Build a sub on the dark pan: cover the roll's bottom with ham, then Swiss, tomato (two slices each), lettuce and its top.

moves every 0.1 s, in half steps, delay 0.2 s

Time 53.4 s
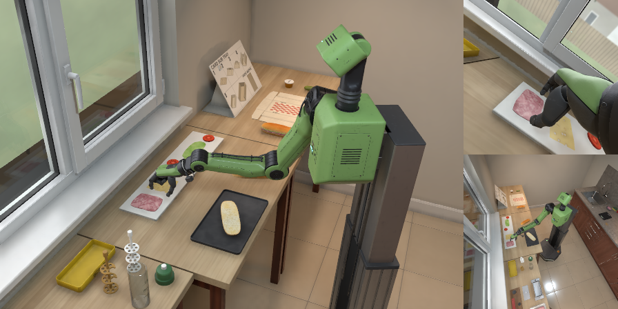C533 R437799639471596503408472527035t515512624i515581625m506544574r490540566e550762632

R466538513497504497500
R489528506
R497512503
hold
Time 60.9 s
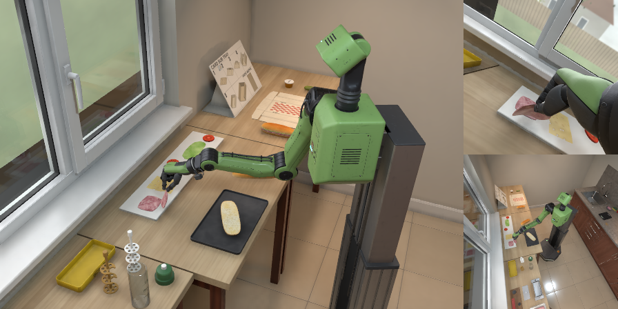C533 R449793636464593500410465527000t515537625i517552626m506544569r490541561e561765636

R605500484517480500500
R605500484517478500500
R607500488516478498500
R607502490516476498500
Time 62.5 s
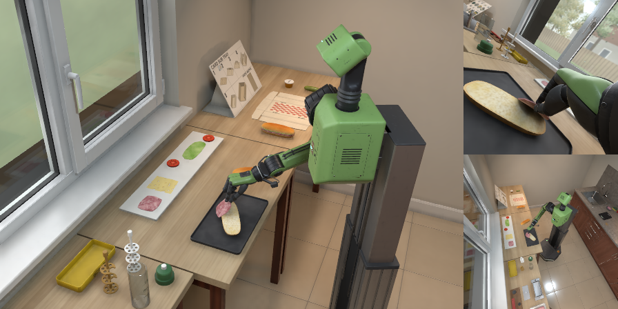C533 R507804633457590489411456487000t515537625i517552626m506544569r490541561e615746662

R521512505
hold
R502500499
hold
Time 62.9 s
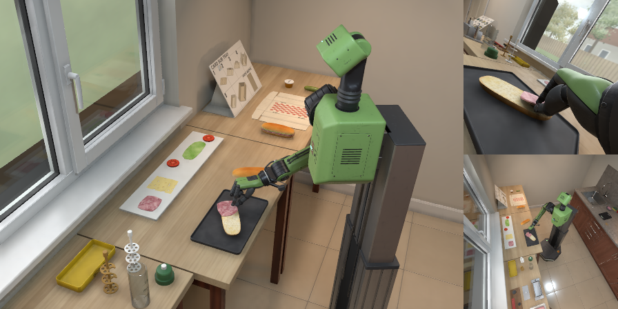C533 R513810634453586479414450487000t515537625i517552626m506544569r490541561e618745661

R500498500500500500500
R502496499497500499500t500503498i500497499m500500501r500500501
R504492500496498500500t500498499i499505500m500500504r500499503
R511492502493496498500t500494500i499511500m500500505r500499505
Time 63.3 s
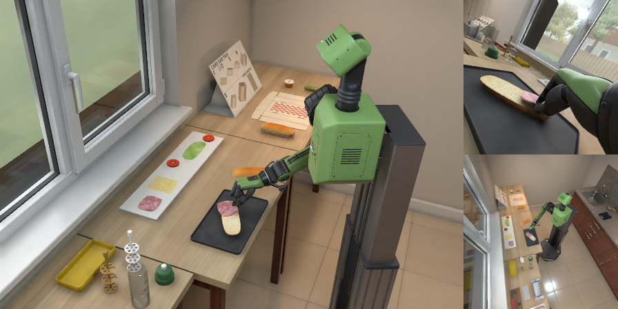C533 R514810634453586479414450487000t515537625i517552626m506544569r490541561e618745662

R518492504491494499500t500494500i499514500m500500504
R526490505487492499500i499509499
R526484507482490496500t500498499m500500501
R520472507477486496500
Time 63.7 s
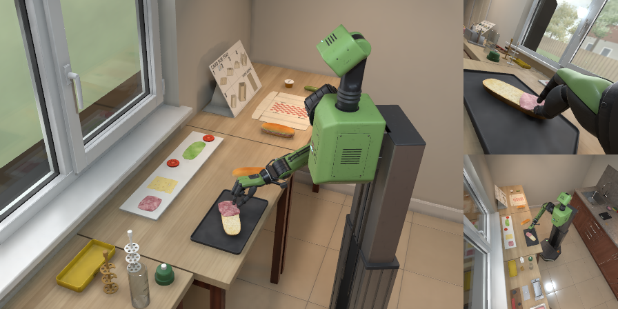C533 R515808634454585475414450487002t515533625i516557626m506544573r490540565e618742665

R514464508473484497500
R506464504475486496500i500499500
R501468504478488498500
R499468503480488497500t500500501
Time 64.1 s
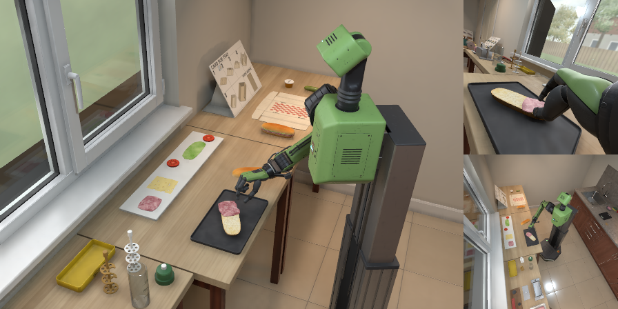C533 R520803634460581457414450487009t515530624i515564626m506544574r490540566e616733674

R499472503482490496500
R500482500489494498500
R500494500i500501500
hold
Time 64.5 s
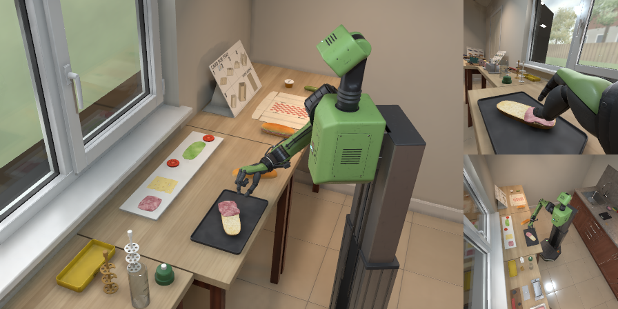C533 R521796635466574442414450487009t515530625i515563626m506544574r490540566e611728680

hold
B500500501
B500500511
B500500527
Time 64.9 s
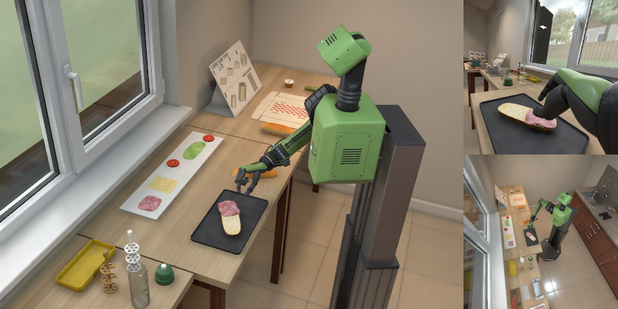C533 R521795635466573440414450487009t515530625i515563625m506544574r490540566e610727680

R499498498 B500500540
B500500540
B500500527
hold
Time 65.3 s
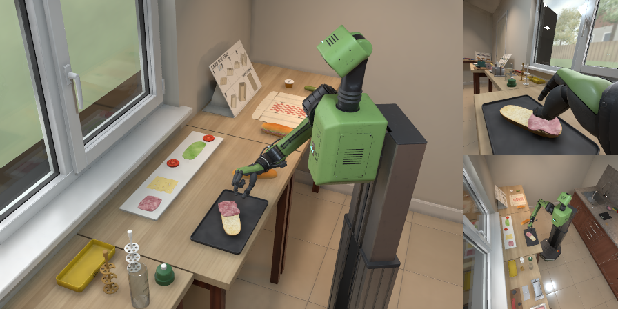C533 R517795629470573438415450482009t515530625i516563625m506544574r490540566e603728680

R503500503
hold
R500500500
hold
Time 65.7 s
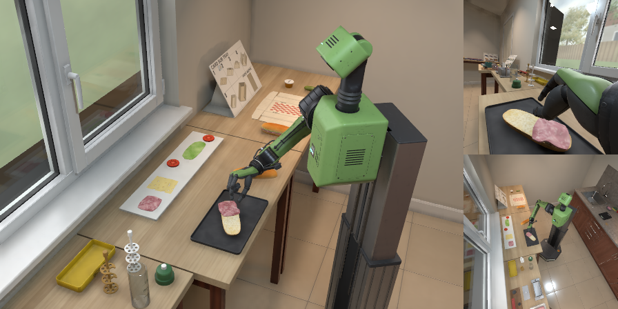C533 R514795625474573437416450477009t515530625i515563625m506544574r490540566e598727680

hold
hold
hold
R476494505503502497500t500492500i500508500
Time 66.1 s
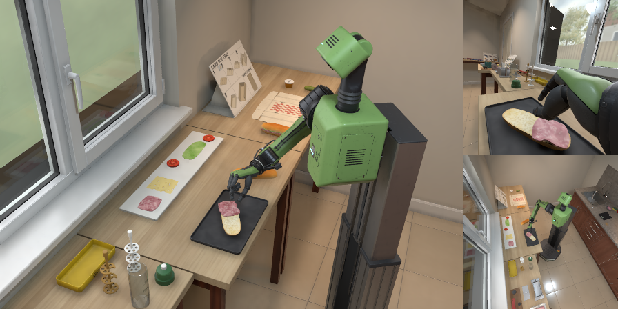C533 R514795625473573437416450478009t515530625i516563625m506544574r490540566e598728680

R449486511507506495500t500484500i500516500
R421482517512512493500t500484500i500516500
R413482524518518491500
R415486525519526493500
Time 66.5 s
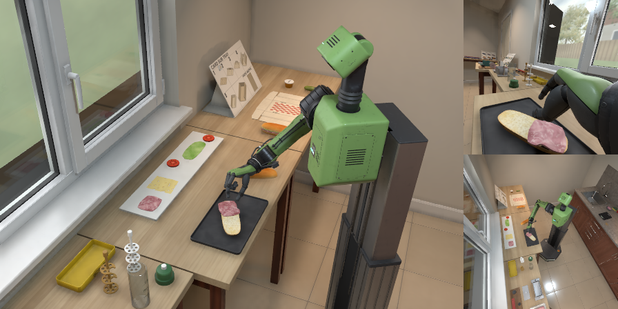C533 R511794626473574438415451478015t515526625i516568626m506544574r490540566e595727681

R426492524518532496500
R434500518515534501500
R440506516515534505500
R438512512515536505500
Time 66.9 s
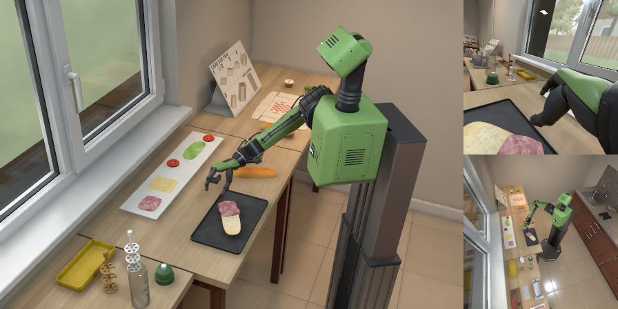C533 R492791632469583453410459488035t515513625i516581626m506544574r490540566e587727683

R431516511515536505500
R421518506514536503500
R412518503515534501500
R401514499516530496500
